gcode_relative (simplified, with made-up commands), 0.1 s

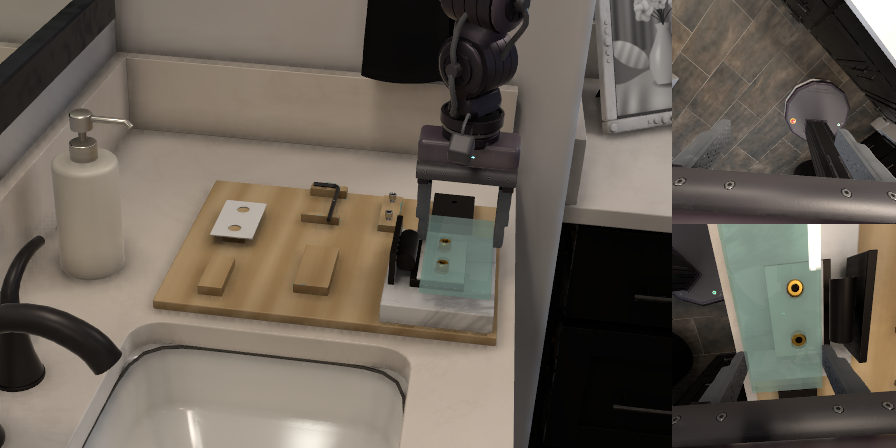R 181 -456 63, 0 1 -100, 77 -63 0, 76. L 343 295 351, 0 0 -100, 0 -100 0, 110. Base. Camera 897 430 697, -46 -74 -49, -86 51 3

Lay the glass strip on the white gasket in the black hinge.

T1 G91 G1 X0.3 Y-0.1 Z-0.7 A0.0 B0.0 C0.0 S65.7
T2 G91 G1 X-0.3 Y0.5 Z0.0
